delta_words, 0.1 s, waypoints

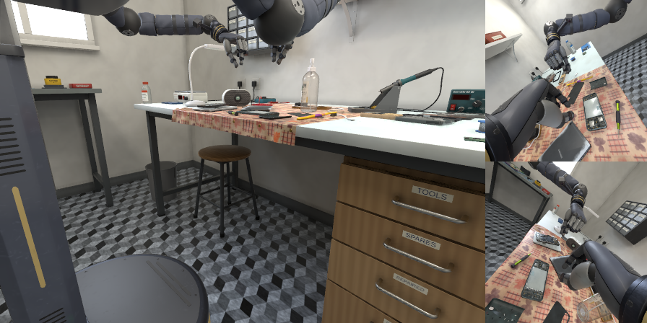R 114 -90 881, -25 94 24, -54 -34 77, 1, tips 15 35 124, 16 58 125, 6 44 74, -10 40 66, -21 39 60. L -15 -90 1007, 22 95 -21, -79 31 53, 1, tips 15 -35 125, 16 -58 126, 6 -44 74, -10 -40 66, -22 -39 59. Base. Camera 856, 0 29 96, 100 0 0

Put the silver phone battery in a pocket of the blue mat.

R left 13 down 68 away 10 tipaway 0 open 1t500500500i500500500m500500500r500500500l500500500 L right 24 down 65 near 23 ccw 1 close 1t500500500i500500500m500500500r500500500l500500500 B500500500
